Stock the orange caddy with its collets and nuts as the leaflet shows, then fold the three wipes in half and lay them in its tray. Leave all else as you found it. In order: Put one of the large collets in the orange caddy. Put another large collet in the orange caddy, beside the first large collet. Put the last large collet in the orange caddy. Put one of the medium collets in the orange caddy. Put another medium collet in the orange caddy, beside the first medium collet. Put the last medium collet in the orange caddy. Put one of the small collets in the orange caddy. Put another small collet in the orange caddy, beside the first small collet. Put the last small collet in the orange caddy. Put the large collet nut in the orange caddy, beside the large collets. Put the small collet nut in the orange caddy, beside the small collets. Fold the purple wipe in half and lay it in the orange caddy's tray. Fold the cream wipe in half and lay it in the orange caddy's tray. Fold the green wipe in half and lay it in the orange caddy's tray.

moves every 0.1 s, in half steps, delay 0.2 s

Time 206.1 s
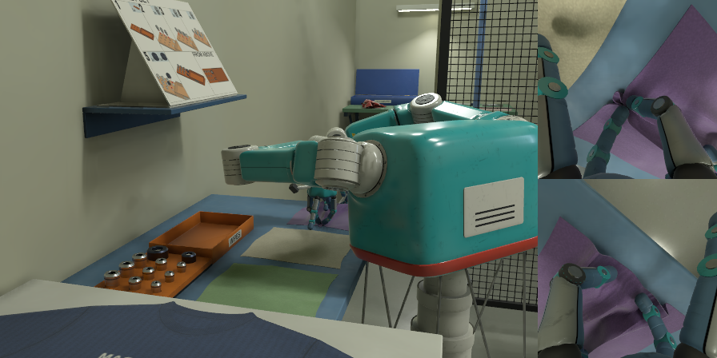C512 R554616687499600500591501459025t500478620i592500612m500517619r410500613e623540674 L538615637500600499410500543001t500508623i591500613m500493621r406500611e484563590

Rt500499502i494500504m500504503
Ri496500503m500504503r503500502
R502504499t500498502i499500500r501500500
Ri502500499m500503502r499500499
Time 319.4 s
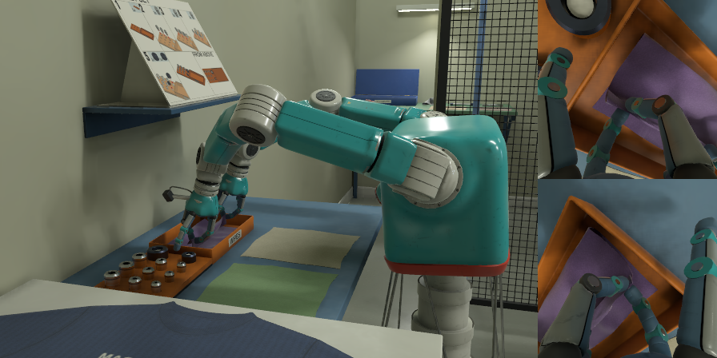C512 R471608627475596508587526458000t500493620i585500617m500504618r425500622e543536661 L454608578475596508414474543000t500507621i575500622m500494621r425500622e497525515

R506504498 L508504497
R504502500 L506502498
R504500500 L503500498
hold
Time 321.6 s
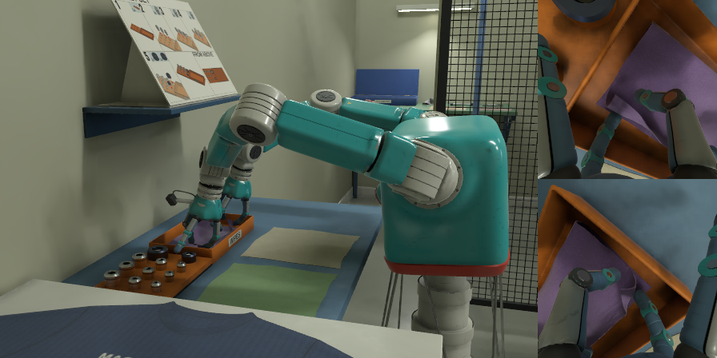C512 R474610626475597508587526458024t500481623i596500609m500519623r408500612e544536662 L457610577476597508414475544024t500519623i592500612m500481623r403500608e497524515

R503492498 L503492498
R505490497 L506490498
R508486497 L508486497i504500497
R508482497 L510482496
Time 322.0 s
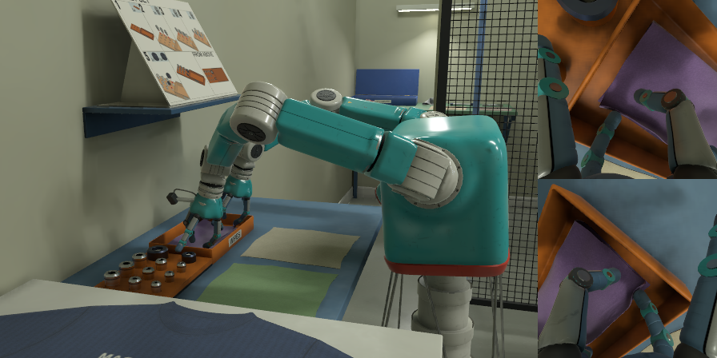C512 R474609626475597508587526458024t500481623i596500609m500519623r408500612e544536662 L457609577476597508414475544024t500519623i590500614m500481623r404500608e497524515

R510480496 L510480496
R511478495 L510478496i503500497
R510478496 L510476496i503500497
R508476497 L510476496i503500497
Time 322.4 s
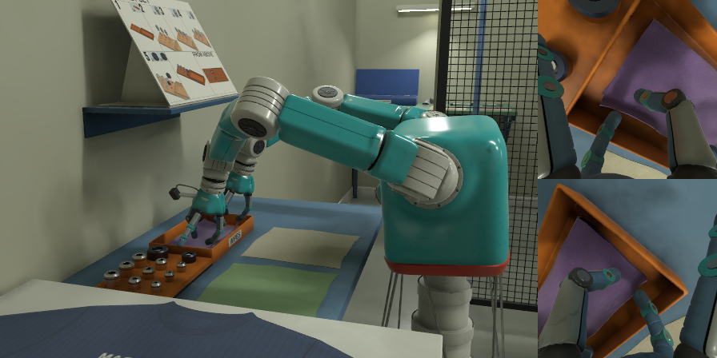C512 R476606625475597508587526458024t500481623i596500609m500519623r408500612e545533663 L459606576476597508414475544024t500519623i593500611m500481623r404500608e498521513

R506478498 L506480498
R504482500 L504482500
R503488498
L502494499
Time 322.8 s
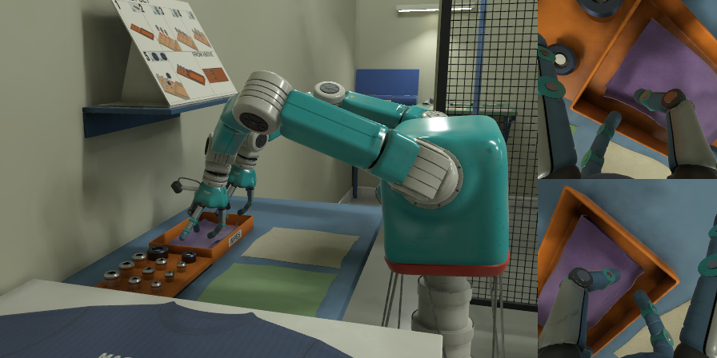C512 R477601625475597508587526458024t500481623i596500609m500519623r408500612e546531664 L460602576476597508414475544024t500519623i593500611m500481623r404500608e499519512

hold
hold
R503498501499500498500t500495500m500505499 L503496501t500505500m500495500
R506498501t500492500m500508499 L504496500499500498500t500508500m500492500
R510498501499500498500m500508500 L510498501498500497500
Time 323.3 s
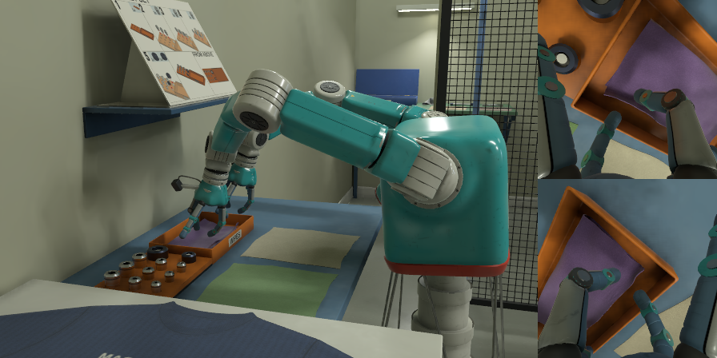C512 R478601625475597508587526458024t500481623i596500609m500519623r408500612e546530664 L460601575476597508414475544024t500519623i593500611m500481623r404500608e499518511

R514496500500498496500t500496500 L514498500498498497500t500504500
R517496501498498494500 L517498501497498495500
R520498502498500494500m500501500 L520496502498498494500
R525498503497500492500 L523498502497498492500
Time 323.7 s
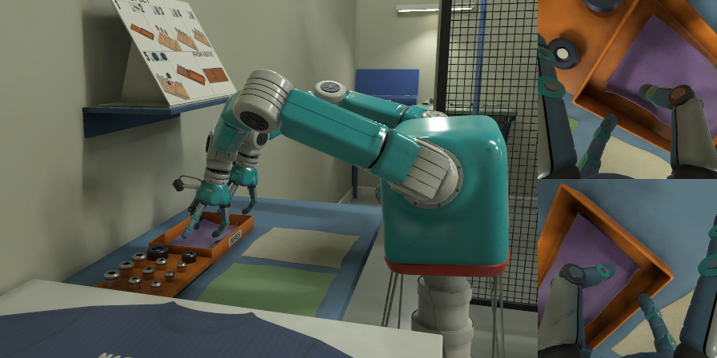C512 R479601625477597507588523458040t500473623i596500609m500526623r408500612e546530665 L462601576478597507413477544039t500526623i593500611m500474623r404500608e499518512

R530498502497498492500 L527496502496498493500
R533498503497498492500 L533496503496498493500
R535498504496500490500 L535496504496498490500
R537498502498500489500e511490514 L537498502496498490500
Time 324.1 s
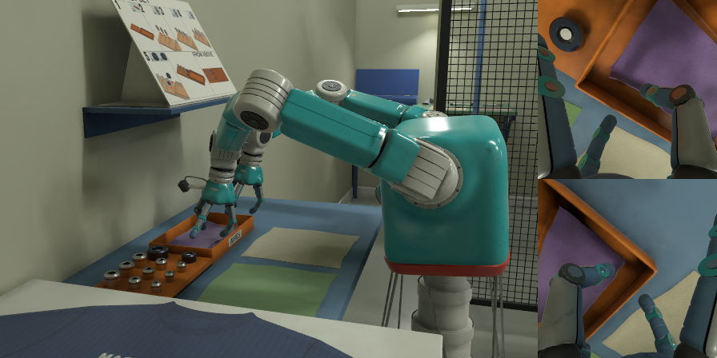C512 R485601626483598505589517458041t500473623i596500609m500527623r408500612e548529668 L468601576483598504411483543040t500527623i593500611m500473623r404500608e500517513

R540498503498498489500e512490516 L538498504496498490500
R540498503496498490500e512490516 L540496503496498490500
R540498503497498492500e511496517 L540496503497498492500
R540498503497498492500 L538498504497498492500
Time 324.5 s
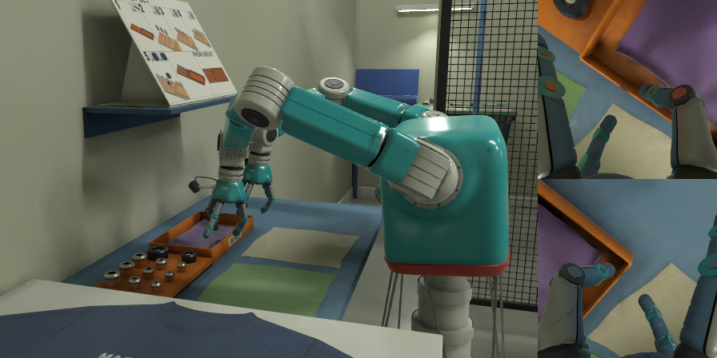C512 R493601626490599503590510459041t500473623i596500609m500527623r408500612e550528671 L475601577489599501410490542040t500527623i593500611m500473623r404500608e500517514

R538498504497500492500 L538500504496500493500
R537506502497500492500 L535508504496500493500
R534512502498500494500 L530516502498498494500
R524522501500500496500 L521524499500498496500
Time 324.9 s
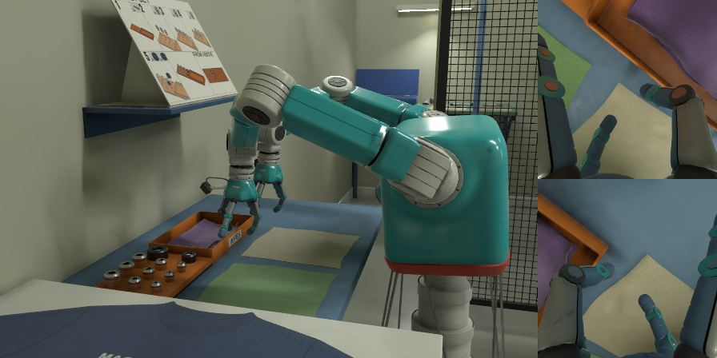C512 R501601627496600500591504459041t500473623i596500609m500527623r408500612e553527675 L483601578495600498409496541040t500527623i593500611m500473623r404500608e501516516

R514528500500498496500 L512530500498500497500
R507530500 L506530501
R502526499 L502526499
R503522498 L503520498e498508508
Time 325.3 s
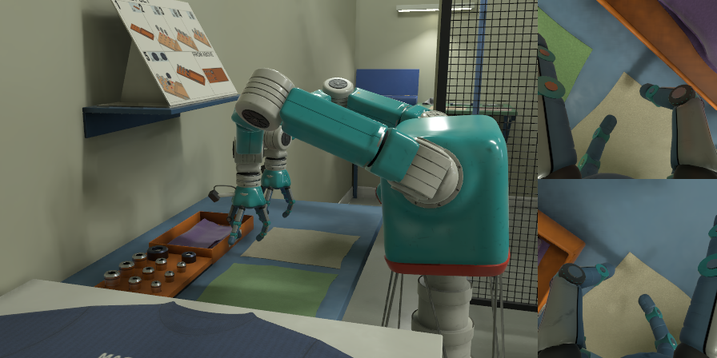C512 R507606627500600500592500460041t500473623i596500609m500527623r408500612e554529677 L488607578499600497409500540040t500527623i593500611m500473623r404500608e500518518

R503518498 L503516498e499506506
R503516501 L503512501e499506506
R502512499 L502510499
R502506499 L502506499
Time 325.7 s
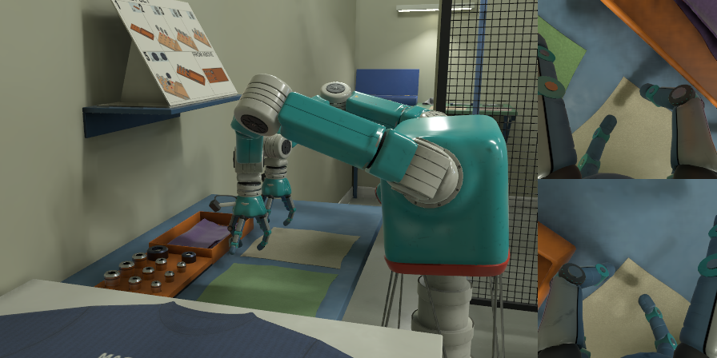C512 R507612627500600499592500460041t500473623i596500609m500527623r408500612e552532677 L488613578499600496409500541040t500527623i593500611m500473623r404500608e499521520

L502502499
L502500499
hold
hold
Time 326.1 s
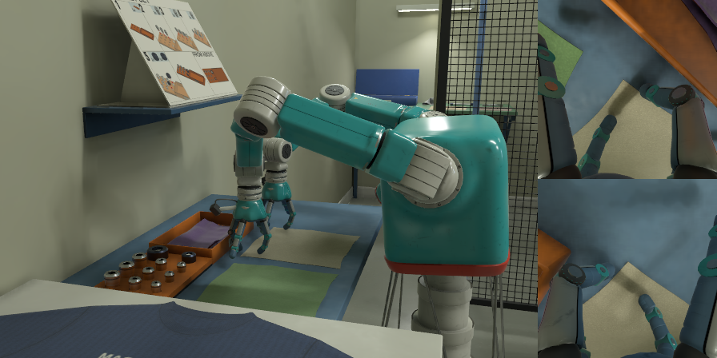C512 R507614627500600499592500460041t500473623i596500609m500527623r408500612e552533677 L488614578499600496409500541040t500527623i593500611m500473623r404500608e499522520

hold
R502498499
R502500499 L502500499
R502502499 L502502499
R502502499 L502502499
R502502499 L500502500
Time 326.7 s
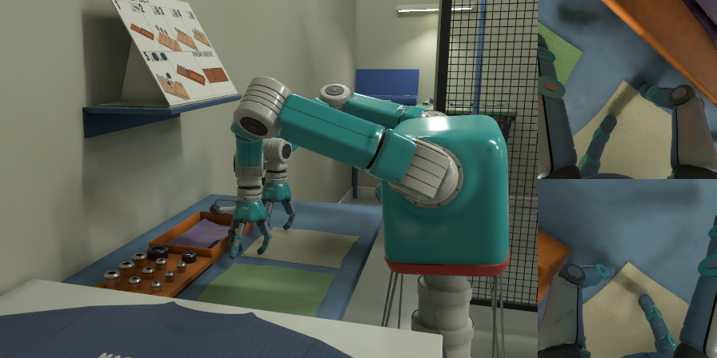C512 R507614627500600499592500460041t500473623i596500609m500527623r408500612e552533677 L488615578499600496409500541040t500527623i593500611m500473623r404500608e499522520

R502502499
R501502502 L502502499
R501502502
hold
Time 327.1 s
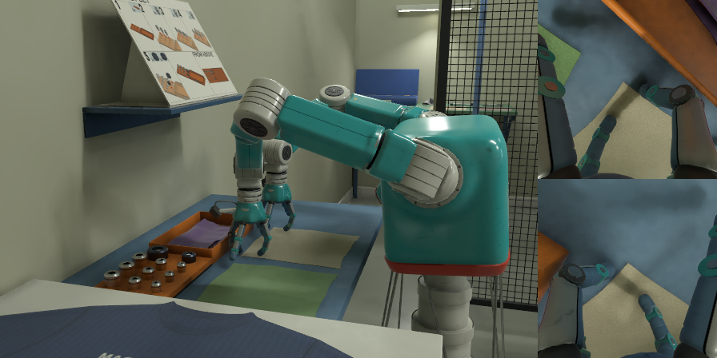C512 R507615627500600499592500460041t500473623i596500609m500527623r408500612e552534677 L488615578499600496409501541041t500527623i593500611m500473623r404500608e499522520

R500502500
Rm500500501
Lm500499501
R503502501t500501500m500499500 Lt500497499m500502499
Rt500506498i498500502m500492498r497500498 L502500499t500494498i502500499m500508498r502500501
R504502500t500501500i501500500m500500501r496500496 L503500498t500490496i499500501m500513495r505500504
R504500500t500503499i499500501m500494499r497500497 L503500498t500488495i496500503m500518493r505500504
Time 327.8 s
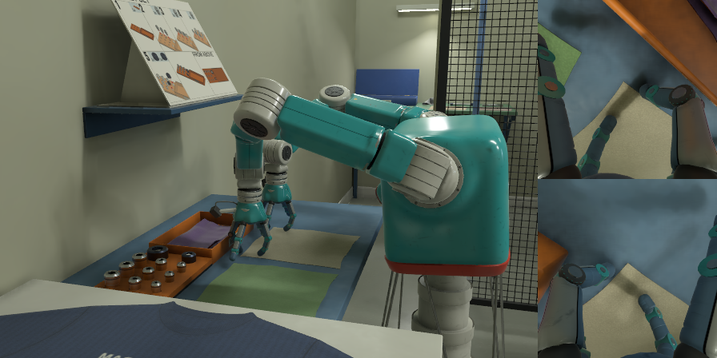C512 R507615627500600499592499460040t500474623i596500609m500527622r408500612e552534677 L488616578499600496409501541039t500526623i593500611m500474622r404500608e499522520

R504500500t500501501i501500499m500499501 L504498500t500492497i494500504m500512495r505500504
Rt500499501i501500499m500501501r498500499 L506496498t500505504i504500497m500494505r496500497
R504500500t500503499i500500499m500495499r500500501 L506496498t500506504i506500495m500492505r496500496
R506500498t500508497i498500502m500488496r505500504 L505500497t500500501i502500498m500500501r499500499
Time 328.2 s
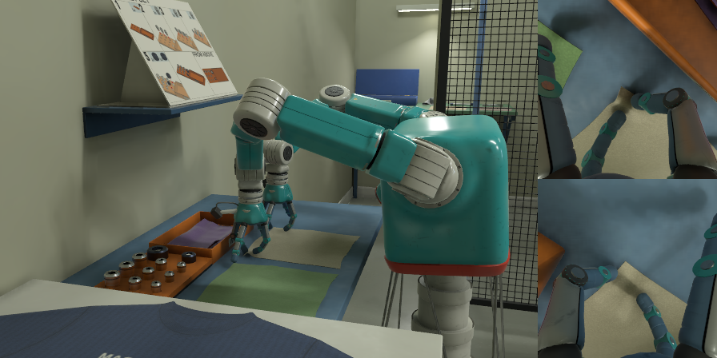C512 R508615626500600499592499460033t500477623i595500610m500524622r404500609e552534677 L489616577499600496409500541015t500516620i590500613m500488618r408500612e499522520

R506500498t500510496i495500504m500487495r506500505 Lt500501501i502500498m500498501r498500498
R504500500t500511496i495500504m500484493r505500504 L505502497t500496499i501500499m500505499r499500500
R505498497t500508497i495500504m500489495r505500504 L507502496t500492497i501500500m500511496r503500503
R505498497t500506498i495500504m500492497r505500504 L508502497t500488495i497500502m500515493r505500504
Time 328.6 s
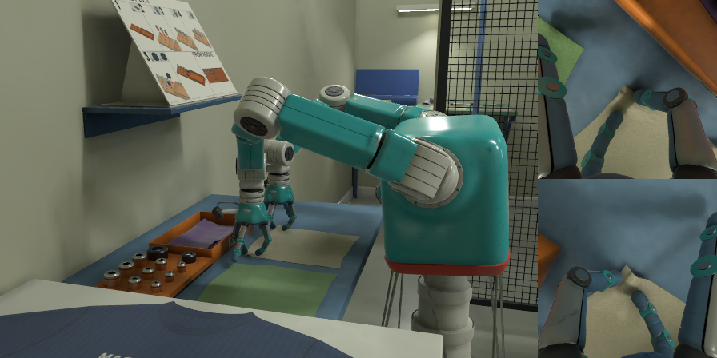C512 R509616626500600499592500460015t500485620i591500613m500513618r408500612e552534677 L489616577499600497409500541021t500519622i592500612m500484621r405500610e499522520

Rt500495505i507500494m500508507r494500495 L508500497i495500504m500513493r505500504
R506498498t500492505m500510507 L506498498t500493497i495500504m500508496r505500504
R506500498t500500501i506500495m500501502r495500496 L505500497i494500504r506500504
R506502498t500509496i498500501m500488494r502500502 L505502497i496500503m500506498
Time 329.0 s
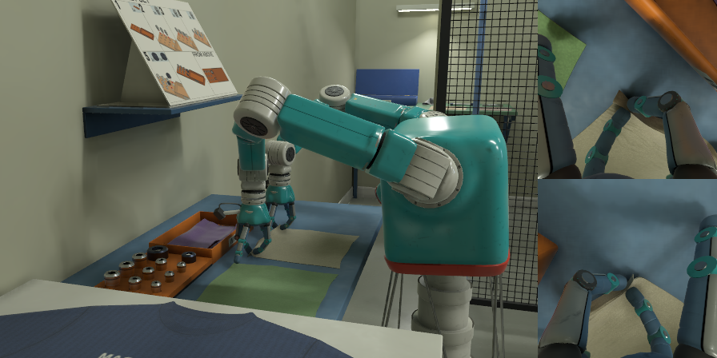C512 R509616626500600499592500460010t500487621i592500612m500511620r407500612e552534677 L491616577499600496409500541000t500509618i589500615m500495616r410500614e499522520

R506502498t500508497i495500504m500489495r505500504 L505502497t500495498m500507497r505500503
R505500497t500508496i495500504m500488494r506500505 L506502498t500493498i497500502m500507497r506500503
R505500497t500506497i495500504r506500504 L508502497i499500500m500507496r506500503
R507500496i494500504r505500504 Lt500492497m500508496r506500503
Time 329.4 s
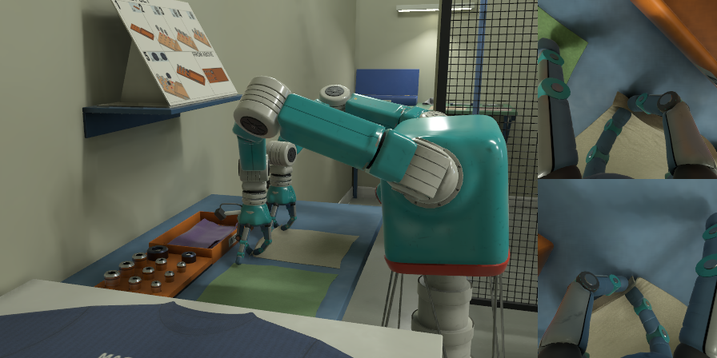C512 R510616626500600499592500460000t500492619i590500613m500506618r410500614e552534677 L491617576498600497409500540000t500510619i585500618m500496617r416500617e499521519

R506502498t500507497i494500504r504500503 L507502496499500498500i499500500m500509495r506500503
R504502500i494500504m500490494r505500503 Lt500492496i496500502r506500503
Ri494500503r502500501 Li494500503
R504502500i496500502 Lm500510494r505500502
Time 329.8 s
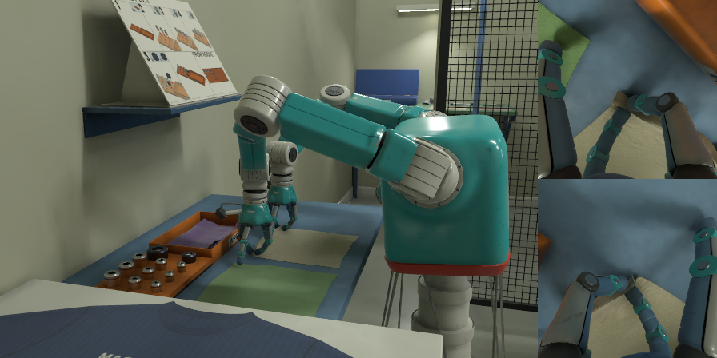C512 R511616625500600499592500460000t500492620i584500618m500505619r415500618e552533677 L492616576499600497408500540001t500509620i582500619m500495618r420500619e499521519

Rr502500501 L505502497i496500502
R504500500i497500501r503500502 Li497500502r504500502
Rr504500502 Lt500492496
R504502500t500508496i497500501 L505502497
Ri498500501
Rr502500501 Lt500492496i501500499
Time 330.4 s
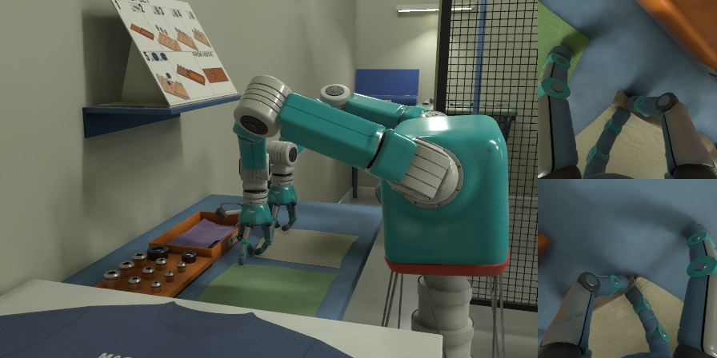C512 R511616625500600499592500460000t500492620i577500621m500505619r419500620e552533677 L492616576499600497408500540000t500509620i576500622m500495618r422500620e499521519

Rm500489493r503500501
Li501500499
Rr503500501 Li499500500
Rr504500502
R504500500 L505500497
R504498500 L505498497
R503496501 L503496498m500510494
R503492501 L503492498
R500486500 L502488499
R502482499 L503484501t500492495
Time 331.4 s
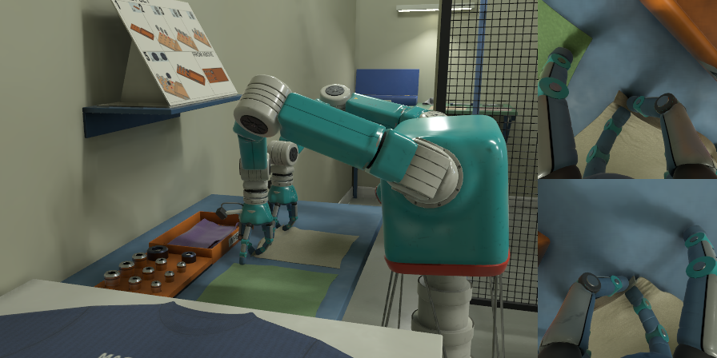C512 R511616625500600499592500460000t500492620i576500622m500506619r423500621e553533677 L492616576499600497408501540000t500508620i575500622m500495618r423500621e499521519

R502482499 L501480502
R502480499 L500478500501500502500
R500478500501500502500 L502478499
R502474499502500503500 L502474499502500503500
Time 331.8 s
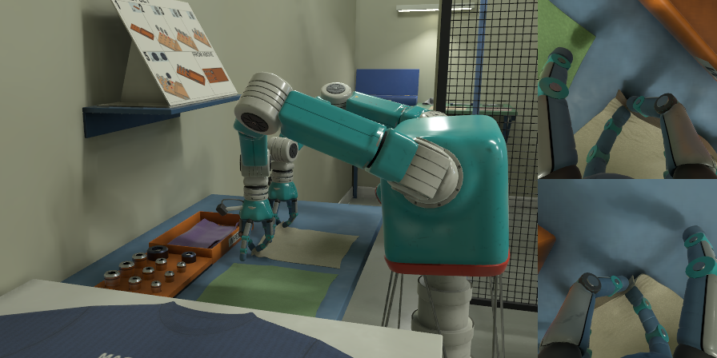C512 R511613625500600499592500460000t500493620i576500622m500505619r425500622e553531678 L492613576499600497409501540000t500508620i575500622m500495618r424500622e500519518

R503472501503500505500 L502472499502500506500m500510494
R503470501502500506500 L502470499502500506500
R502466499502500506500 L502468499502498506500
R502464499503500508500 L502464499503498508500
